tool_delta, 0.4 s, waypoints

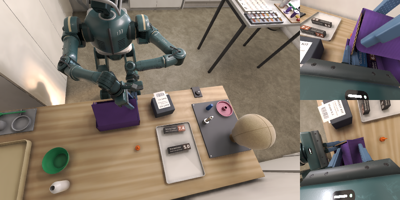R -39 668 314, 44 90 -1, 16 -9 -98, 51. L -17 728 337, 19 39 -90, -98 -1 -20, 2. Base. Camera 853, 8 89 44, 100 -9 0

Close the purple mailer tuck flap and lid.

R499497502501499500498 L499500499500500500498 B500500500
